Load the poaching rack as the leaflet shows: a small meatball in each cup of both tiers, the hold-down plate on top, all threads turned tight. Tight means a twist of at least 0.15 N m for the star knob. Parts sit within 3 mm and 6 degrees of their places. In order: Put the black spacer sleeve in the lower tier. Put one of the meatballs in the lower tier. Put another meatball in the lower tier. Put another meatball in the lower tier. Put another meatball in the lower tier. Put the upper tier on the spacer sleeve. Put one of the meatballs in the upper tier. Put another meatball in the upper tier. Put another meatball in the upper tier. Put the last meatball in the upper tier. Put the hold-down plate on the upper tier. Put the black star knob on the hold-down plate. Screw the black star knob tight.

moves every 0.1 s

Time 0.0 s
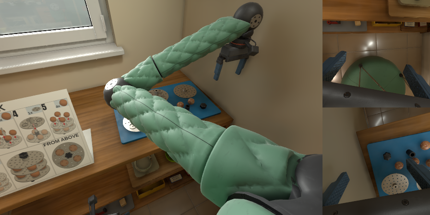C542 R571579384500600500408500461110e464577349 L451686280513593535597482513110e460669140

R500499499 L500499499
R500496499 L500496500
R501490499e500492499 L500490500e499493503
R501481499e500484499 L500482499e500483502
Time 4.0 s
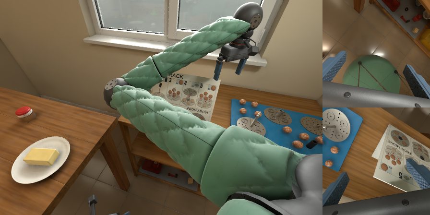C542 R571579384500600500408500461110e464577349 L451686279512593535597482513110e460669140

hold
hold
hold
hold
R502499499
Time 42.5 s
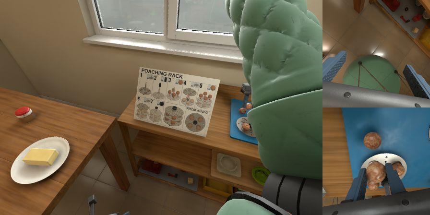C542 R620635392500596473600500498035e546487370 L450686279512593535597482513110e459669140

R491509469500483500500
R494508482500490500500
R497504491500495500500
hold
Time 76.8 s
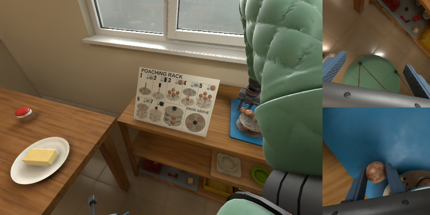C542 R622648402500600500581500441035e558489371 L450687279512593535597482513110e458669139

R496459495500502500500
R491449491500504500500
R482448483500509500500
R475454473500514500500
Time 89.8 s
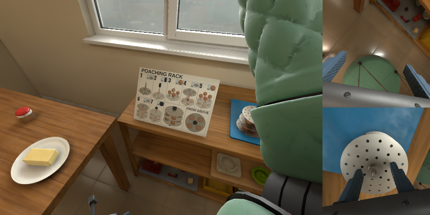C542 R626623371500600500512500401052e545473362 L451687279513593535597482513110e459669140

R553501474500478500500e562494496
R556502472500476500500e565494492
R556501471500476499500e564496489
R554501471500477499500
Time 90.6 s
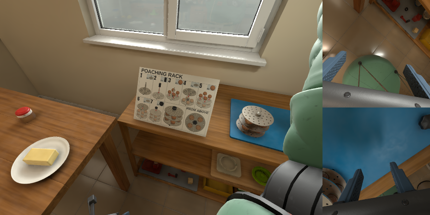C542 R672628349500600500572500430052e599471350 L450686280513593535597482513110e458669140

R552516473500478499500
R551516474501478499500
R548515475501479500500
R544515477500481499500
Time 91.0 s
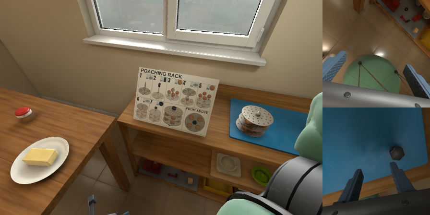C542 R690635340500600500589501454052e622476340 L450686280512593535597482513110e458669140

R531513484500487499500
R517510490500492499500
R507505495
hold
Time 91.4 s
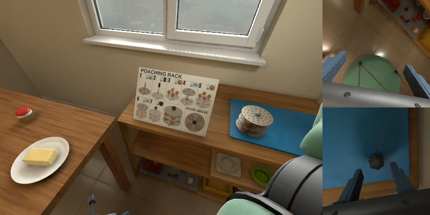C542 R702641334500600500595500470052e631481336 L449686280512593535597482513110e457669140

R500498498500500500500
hold
hold
R499499499
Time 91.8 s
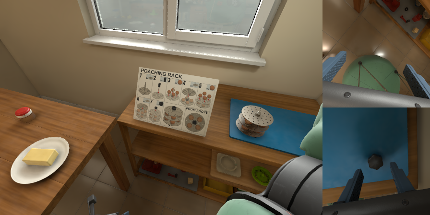C542 R702641334500600500595500470052e632481336 L449686280512593535597482513110e458669140

hold
hold
R499498499
hold
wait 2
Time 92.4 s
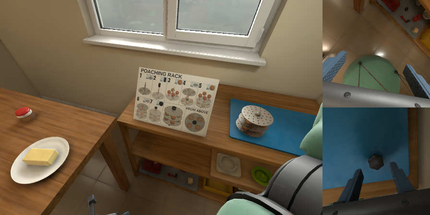C542 R702641334500600500595500470052e632481336 L449686280512593535597482513110e457669140

R500505500
R500512500500501500500
R500517500
R499517500
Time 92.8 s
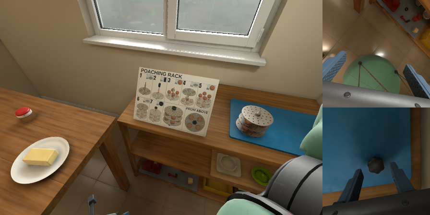C542 R702646334500600500595500469052e634484337 L449686280512593535597482513110e458669140

R499515499
R500510499
R499505499
hold
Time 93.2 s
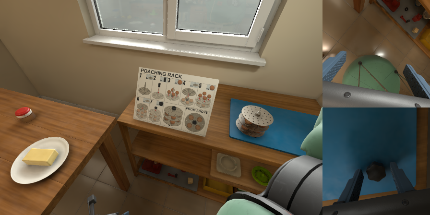C542 R702651334500600500595500469052e637488336 L449686280512593535597482513110e457669140

R499498499
R500498499500500500460
R500498499500500500460
R500499499500500500460
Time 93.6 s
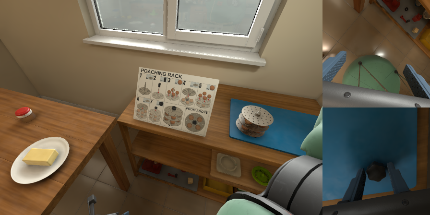C542 R702651334500600500595500469034e637488336 L449686280512593535597482513110e457669140

R499498499501500500466
hold
hold
hold
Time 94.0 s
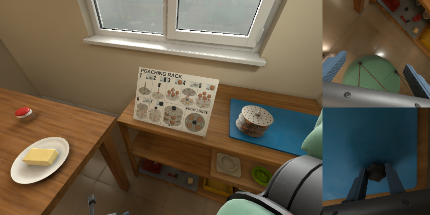C542 R702651334500600500595500469033e637487336 L449686280512593535597482513110e457669140

hold
hold
R500498499
R501498499
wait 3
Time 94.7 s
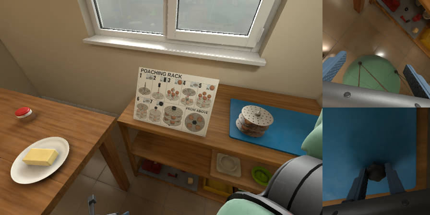C542 R703651334500600501595500469033e637488336 L449686280512593535597482513110e457669140

R498488499500499500500
R494478501500496500500
R479473508500485500500
R464474515500473500500
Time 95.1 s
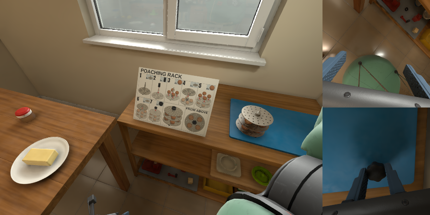C542 R699645336500600500598500478033e633481335 L449686280512593535597482513110e457669140

R455474521500465500500
R453474521499463500500
R452474522499462500500e472473499
R452474522500462501500e473474497
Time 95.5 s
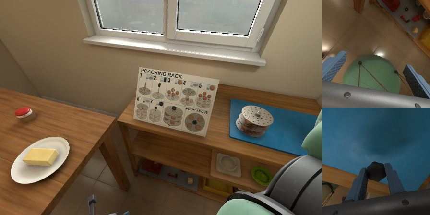C542 R680634345501600500595499531033e622467332 L449687280512593535597482513110e458669140

R453475522500463501500
R453477521500463501500
R452480521500463500500
R452483522500463500500
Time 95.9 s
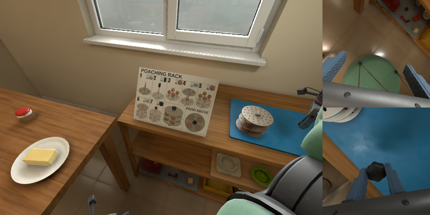C542 R660625355501600500564500577033e611456329 L450687280512593535597482513110e458669140

R452486522500462501500
R453488522500463501500
R453488522500462500500
R452488522500462500500e479492502
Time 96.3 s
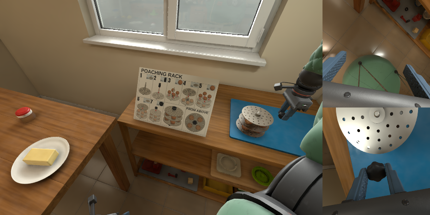C542 R640621365501600500513500599033e602450328 L450687280512593535597482513110e458669140

R455489520500465501500e482494502
R459491518500469501500e487496502
R470496513500477501500
R482501507500486500500
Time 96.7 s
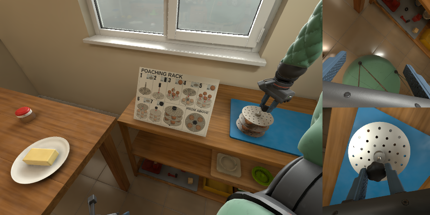C542 R624617373501600499469501595033e596448328 L450686280512593535597482513110e459669140

R492501503500493500500
R497499500
R499498499
hold
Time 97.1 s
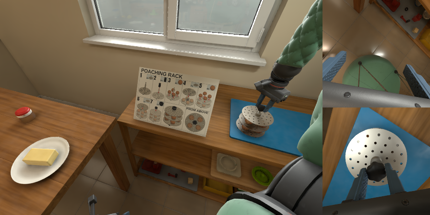C542 R621618374500600499463501593033e595448329 L450686280512593535597482513110e458669140

hold
R499499498501500500500
R500501498
R500502498
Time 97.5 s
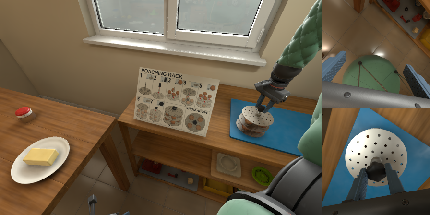C542 R621619374500600500463500593033e596448329 L450686280512593535597482513110e458669140

R500503499
R499503499
R499503499
R500503498
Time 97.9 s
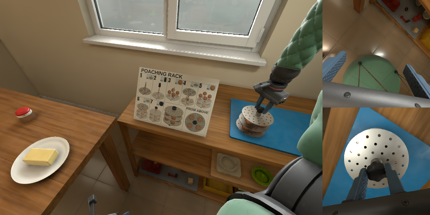C542 R621621374500600500463500593033e596450330 L450686280512593535597482513110e458669140

R500503499
R500503499
R499498499
hold
hold
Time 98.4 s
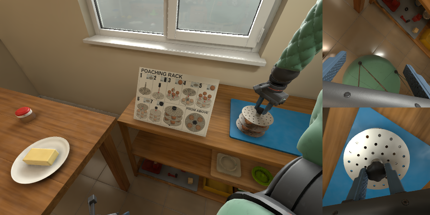C542 R621622374500600500463500593033e597450331 L450686280512593535597482513110e458669140

hold
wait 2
R499498499500523501500
R499498499500547501500
R498498499500558500500
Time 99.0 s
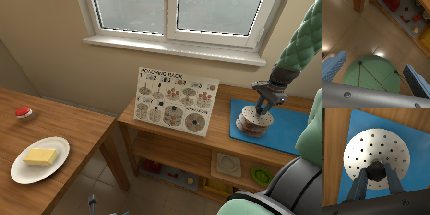C542 R621622374500600500484500599033e593451333 L450686280512593535597482513110e458669140

R498498499500559500500e467505521
R498498499500559500500
R499498499500559500500
R499498499500558500500
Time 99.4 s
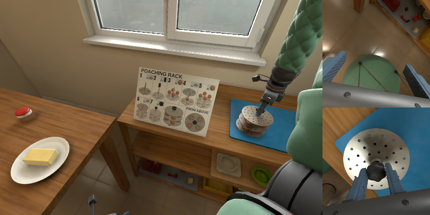C542 R621622374500600500573500569033e580452340 L450687280512593535597482513110e458669140

R499498499500557500500
R499498499500558500500
R498498499500559500500e452520526
R498498499500559500500
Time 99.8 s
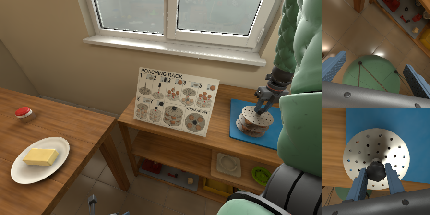C542 R621622374500600500600500490033e563457349 L450686280512593535597482513110e458669140

R498498499500558500500
R498497498500558501500
R499498498500558501500
R498498498500558501500
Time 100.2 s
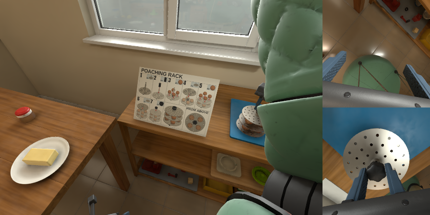C542 R622622374500600501558500418033e545468358 L450686280512593535597482513110e458669140

R498497499500558500500e465530518
R498497499500558500500
R499498498500559501500
R499498498500558501500e476527512
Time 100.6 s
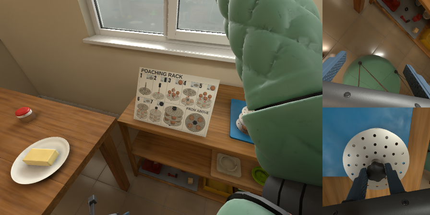C542 R622622374501600500487501401033e531480364 L450687279512593535597482513110e459669139

R498497498500557501500
R498497498500557501500e480524509
R498497498500557501500e483523508
R499497498500559501500e484522508
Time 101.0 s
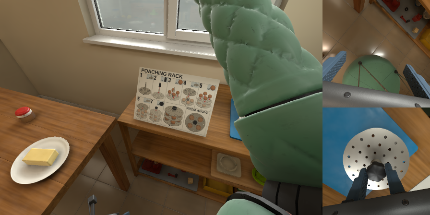C542 R622622374500600501412501453033e523489367 L450686279512593535597482513110e459669139

R498497498500555501510
R498497499500536501509
hold
hold
